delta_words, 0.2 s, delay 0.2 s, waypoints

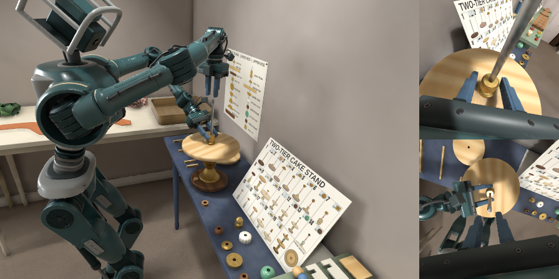R 21 306 1012, -2 100 1, 80 2 -60, 26. L 28 496 1019, 60 54 -59, -69 -2 -72, 42. Base. Camera 735, 2 45 89, 100 -4 0

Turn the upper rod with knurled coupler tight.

R right 5 down 41 away 10 tipaway 1 tipright 1 L right 0 ccw 1 B500500500
